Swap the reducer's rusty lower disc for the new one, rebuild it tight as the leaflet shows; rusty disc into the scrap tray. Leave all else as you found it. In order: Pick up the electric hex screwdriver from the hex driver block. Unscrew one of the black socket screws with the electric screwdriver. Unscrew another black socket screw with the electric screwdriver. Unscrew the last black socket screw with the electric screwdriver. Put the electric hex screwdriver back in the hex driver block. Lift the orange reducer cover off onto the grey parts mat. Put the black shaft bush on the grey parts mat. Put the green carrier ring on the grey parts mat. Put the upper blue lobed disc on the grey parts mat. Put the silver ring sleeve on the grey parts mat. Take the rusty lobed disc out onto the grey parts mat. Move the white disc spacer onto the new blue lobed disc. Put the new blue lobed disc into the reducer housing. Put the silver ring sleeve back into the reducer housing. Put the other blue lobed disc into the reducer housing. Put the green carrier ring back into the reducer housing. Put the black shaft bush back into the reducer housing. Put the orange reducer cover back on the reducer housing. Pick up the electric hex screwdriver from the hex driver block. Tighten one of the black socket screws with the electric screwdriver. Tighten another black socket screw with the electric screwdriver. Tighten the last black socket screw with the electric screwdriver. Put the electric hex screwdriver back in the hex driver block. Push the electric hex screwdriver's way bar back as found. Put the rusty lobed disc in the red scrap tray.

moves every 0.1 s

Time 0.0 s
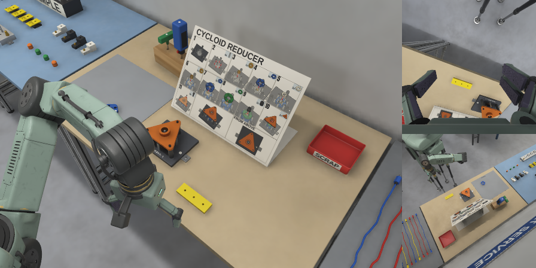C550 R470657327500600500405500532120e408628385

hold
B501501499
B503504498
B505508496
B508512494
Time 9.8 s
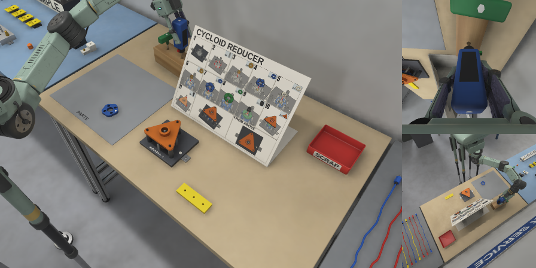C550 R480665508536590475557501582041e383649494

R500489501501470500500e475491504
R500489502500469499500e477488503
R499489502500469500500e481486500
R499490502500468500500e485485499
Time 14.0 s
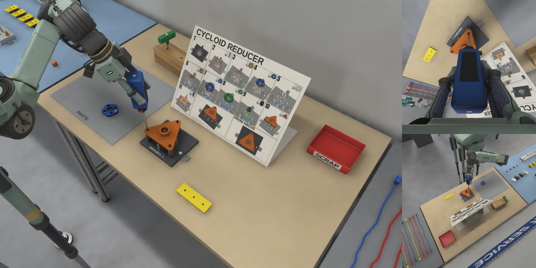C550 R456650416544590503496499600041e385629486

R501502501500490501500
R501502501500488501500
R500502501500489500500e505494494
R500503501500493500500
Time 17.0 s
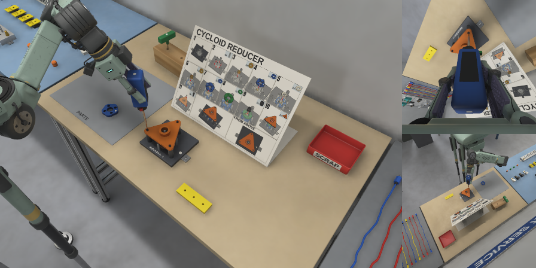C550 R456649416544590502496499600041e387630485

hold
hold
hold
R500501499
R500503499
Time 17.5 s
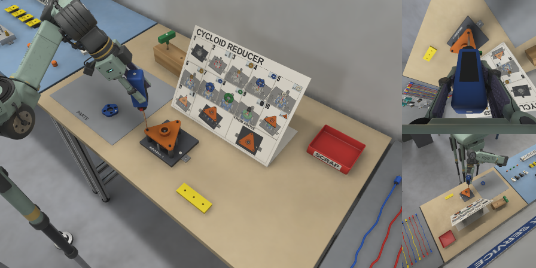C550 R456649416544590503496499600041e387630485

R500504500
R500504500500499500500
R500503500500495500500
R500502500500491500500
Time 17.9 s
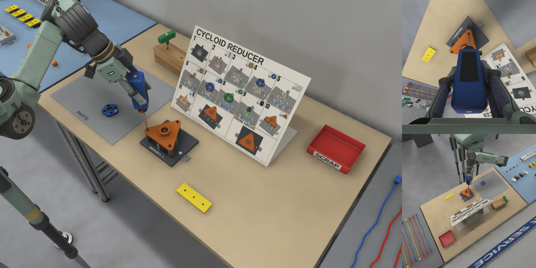C550 R456651416543590504493499600041e387630485

R500501500500488500500
R500501501500489499500
R500502501500493500500
R500501500500497500500
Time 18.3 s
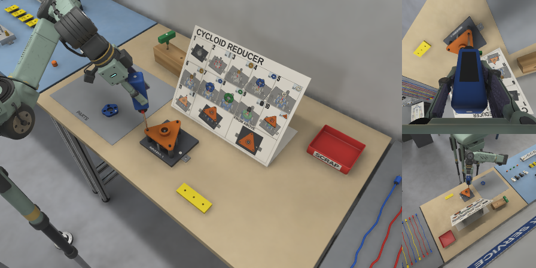C550 R456651416543590510479499598041e387627483

R500501500
hold
R500502500
R501504500
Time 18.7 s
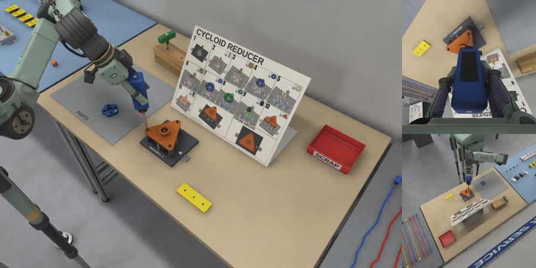C550 R456651416543590510478499598041e387626483

R501506500
R501507501
hold
hold
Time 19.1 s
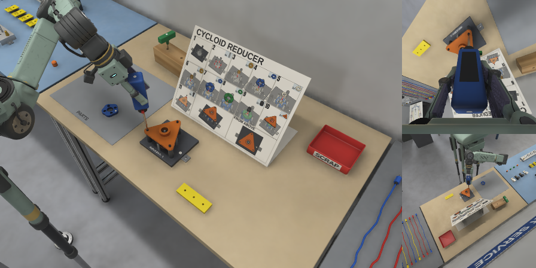C550 R456651416543590510478499598041e387626483

R502507500
hold
hold
R501507501
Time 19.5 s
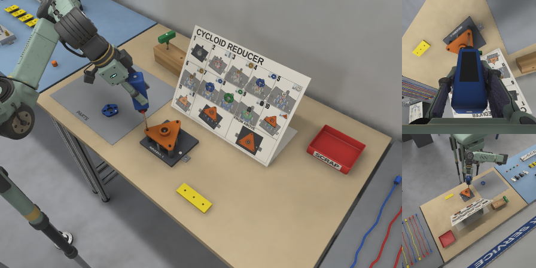C550 R456651416543590511478499598041e387626483

hold
hold
hold
R502507501
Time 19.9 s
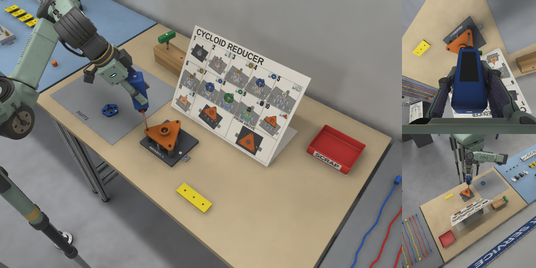C550 R456651416543590510478499598041e387626483

hold
hold
R501507500
hold
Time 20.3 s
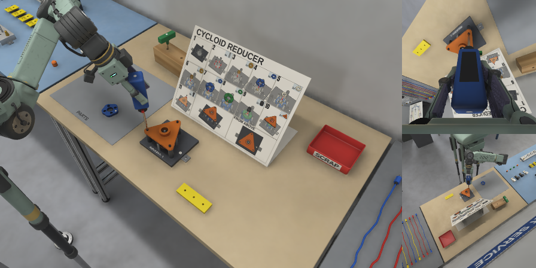C550 R456651416543590510478499598041e387626483

hold
hold
R501507501
hold
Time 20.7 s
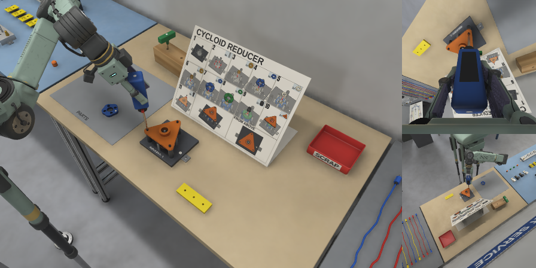C550 R456651416543590511478499598041e387626483

hold
hold
hold
hold
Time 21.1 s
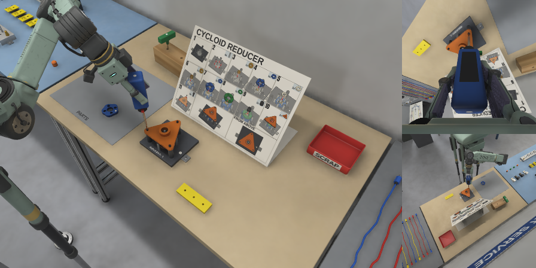C550 R456651416543590510478499598041e387626483

hold
hold
hold
R501503500
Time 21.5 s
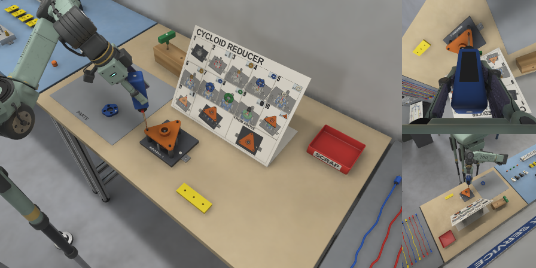C550 R456651416543590510478499598041e387626483

R500500500
R500499500
R499497500
R499496500
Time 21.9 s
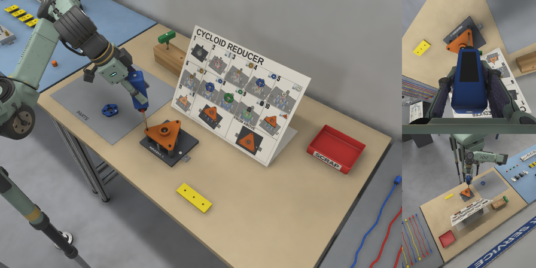C550 R456650416543590510479499598041e387626483

R499496500
R500496500
R500496500
R500496500
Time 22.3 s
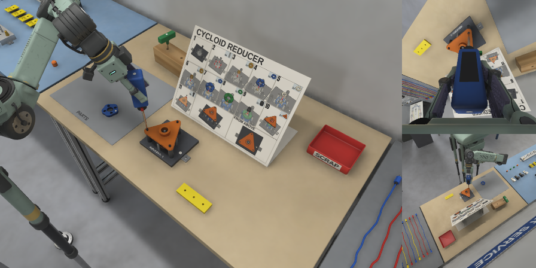C550 R456649416542590510479499598041e387625483

R500496500
hold
hold
hold
R499496500
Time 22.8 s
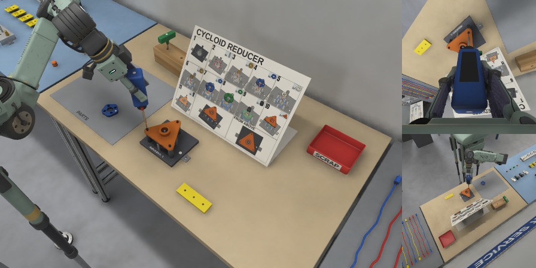C550 R456648416542590510479499598041e387625482

R501492499
R507488493500501500500e505491492
R516488486500503500500e514491487
R526491478500507500500e533503484
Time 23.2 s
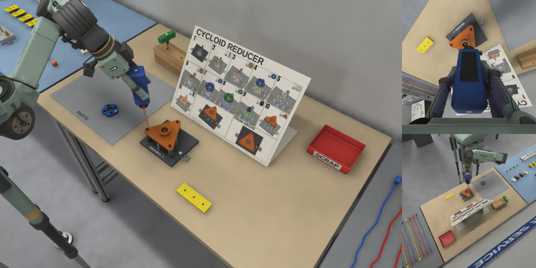C550 R459644413542590509480499598041e390622479

R533496472500509499500e541509481
R535504469500510499500e537508480
R531510472500509499500e527505483
R520513481500506499500
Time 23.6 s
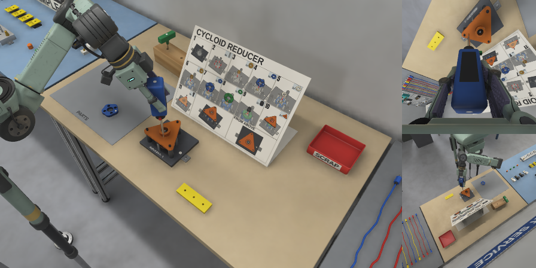C550 R471645403543590505492499600041e405625471

R509513491500503499500
R503508497
hold
hold
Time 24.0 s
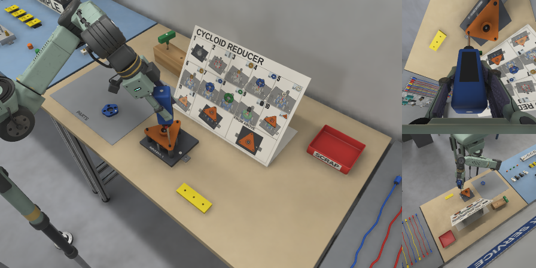C550 R475649399544590503496499600041e407627471

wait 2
R499501500
R499503500
R499504500
R499504500
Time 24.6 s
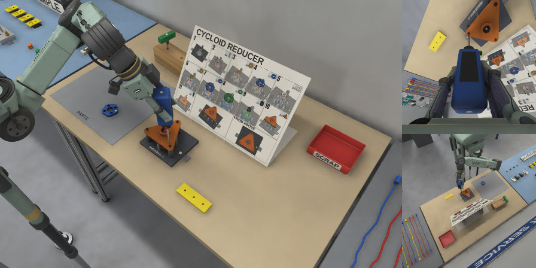C550 R475650399544590503496499600041e407628471

R500503501499495500500
R500502501499491500500e505501496
R500501501500488501500e511504493
R500502500500488500500
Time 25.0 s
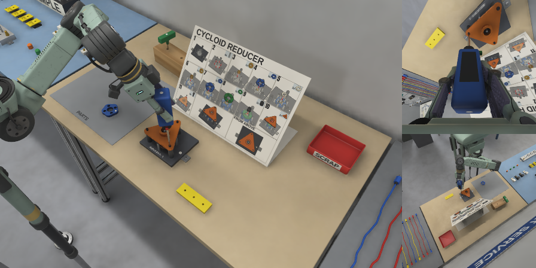C550 R475651400544590507486499599041e409628470

hold
R500502500500498500500
hold
hold
R501505500
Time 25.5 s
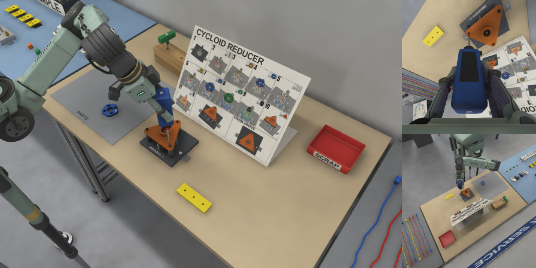C550 R475651400543590510479499598041e410628469

R501506500
R501506500
R501506500500500501500
hold
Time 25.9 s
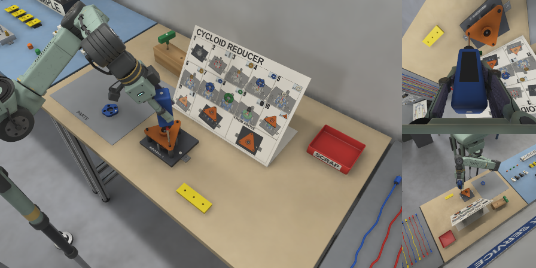C550 R475651400543590510479499598041e410628469

hold
hold
hold
R501506501
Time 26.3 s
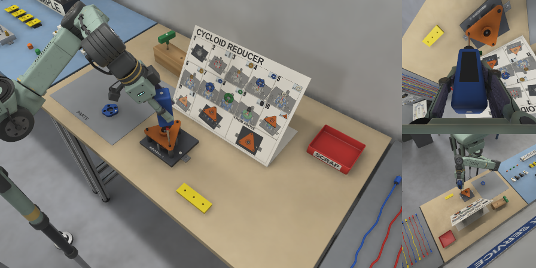C550 R475651400543590510479499598041e410628469

hold
hold
R501506500
hold
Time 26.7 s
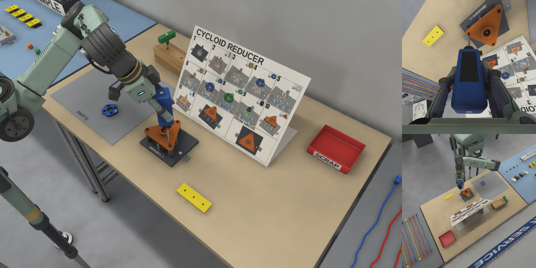C550 R475651400543590510479499598041e410628469

hold
hold
hold
hold
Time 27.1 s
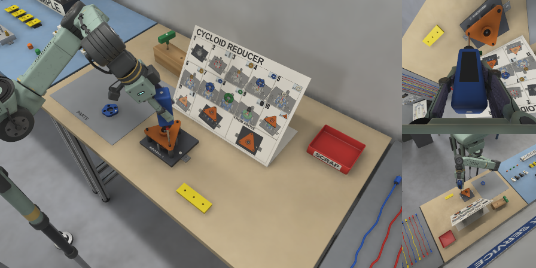C550 R475651400543590510479499598041e410628468

R501506501
hold
hold
hold
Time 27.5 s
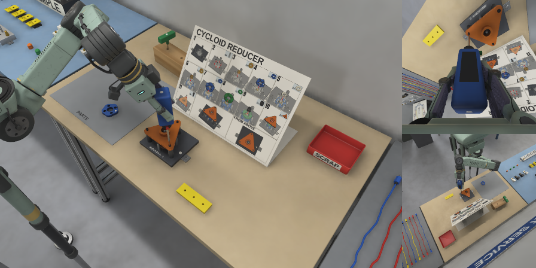C550 R475651400543590510479499598041e410628469

hold
R501507500
hold
hold
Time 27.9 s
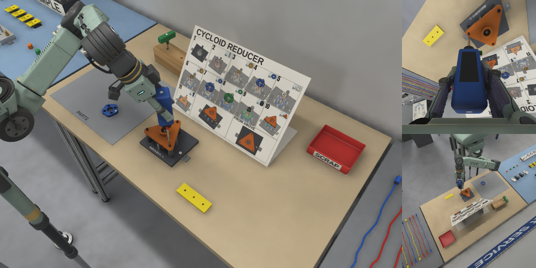C550 R475651400543590510479499598041e410628468

hold
hold
hold
hold
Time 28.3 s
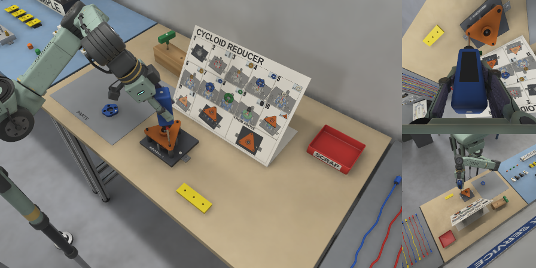C550 R475651400543590510479499598041e410628468

hold
hold
hold
R500504500
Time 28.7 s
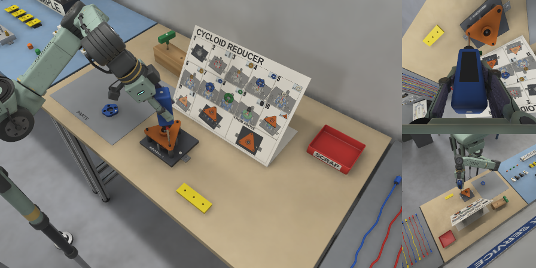C550 R475651400543590510479499598041e410628468

R499501500
R499499500
R499498500
R499496500
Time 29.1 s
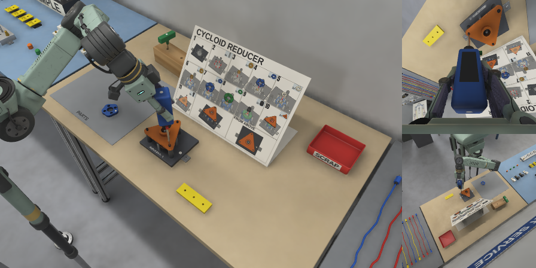C550 R475650400543590510479499598041e410628468

R500496500
R500496500
R499496500
R499495500
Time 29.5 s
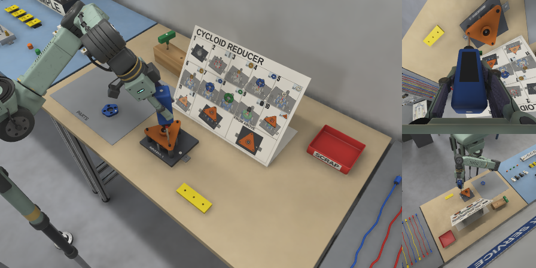C550 R475649400542590510479499598041e410627468

R500495500
hold
hold
hold
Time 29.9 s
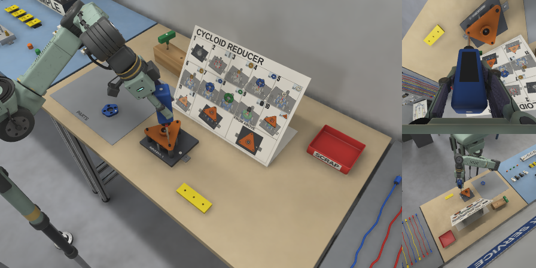C550 R475648400542590510479499598041e410627468

R499496500
R500492501
R502488509500501500500
R504488520500503500500
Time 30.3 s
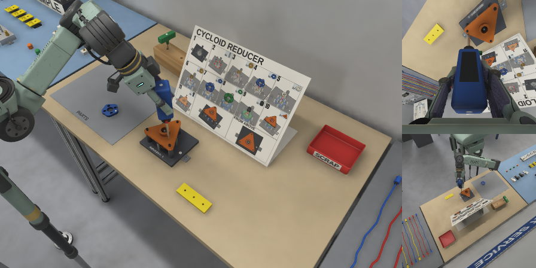C550 R476645402543590510480499598041e409626468

R506491534500506500500
R508497542500509500500
R509504544500510500500e484521526
R508510541500509500500e484521524
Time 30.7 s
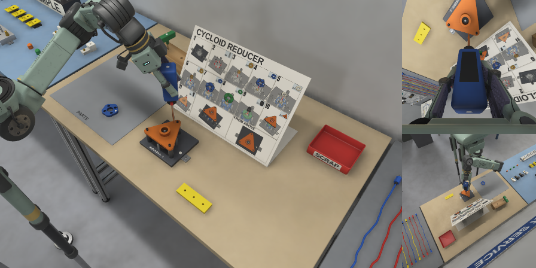C550 R479645419543590504492499600041e404633477

R505513527500506500500
R502513513
R500508503
hold
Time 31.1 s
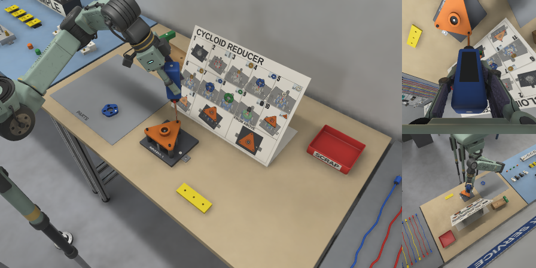C550 R480649424543590502496499600041e401638482

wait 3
R500499500
R501500500
R501501500
R500501500
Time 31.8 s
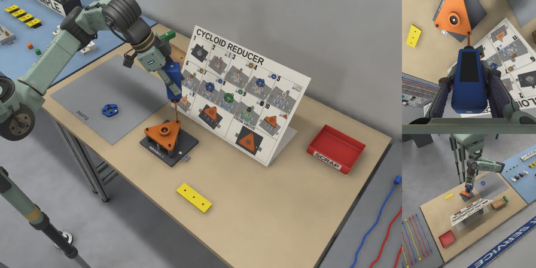C550 R480650424543590502496499600041e401639482

R499502500
R499503500500499499500
R499503500500495499500
R499502500500491499500
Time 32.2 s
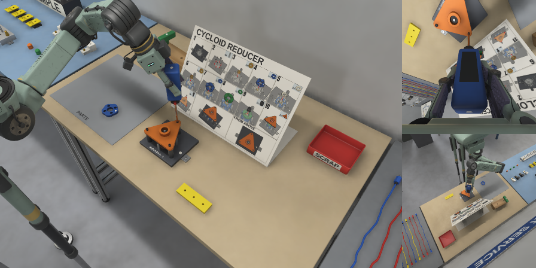C550 R480651424544590504491500600041e401639482

R500501500501489499500
R500502500501489500500
R500501501500492500500
hold
